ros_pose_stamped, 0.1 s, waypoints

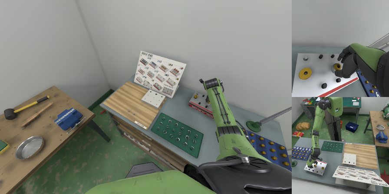R 498 -563 96, -2 -3 -100, 9 -100 3, 34, tips 15 22 124, 24 72 125, 6 71 125, -10 40 65. Base. Camera 126 -12 675, 63 -10 -77, -15 -99 0
pose: {position: {x: 0.4982, y: -0.5630, z: 0.0955}, orientation: {x: 0.999, y: 0.043, z: -0.009, w: 0.015}}
gripper: {position: 0.0344}
thumb: {thumb_x: 0.0148, thumb_y: 0.0220, thumb_z: 0.1241}
index: {index_x: 0.0242, index_y: 0.0716, index_z: 0.1251}
middle: {middle_x: 0.0061, middle_y: 0.0712, middle_z: 0.1251}
ring: {ring_x: -0.0099, ring_y: 0.0399, ring_z: 0.0653}
base: {forward: 0.0000, left: 0.0000, turn_left: 0.000}

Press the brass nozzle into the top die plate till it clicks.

pose: {position: {x: 0.4964, y: -0.5614, z: 0.1089}, orientation: {x: 0.999, y: 0.045, z: -0.007, w: 0.013}}
gripper: {position: 0.0343}
thumb: {thumb_x: 0.0150, thumb_y: 0.0226, thumb_z: 0.1242}
index: {index_x: 0.0242, index_y: 0.0718, index_z: 0.1251}
middle: {middle_x: 0.0061, middle_y: 0.0715, middle_z: 0.1248}
ring: {ring_x: -0.0098, ring_y: 0.0399, ring_z: 0.0655}
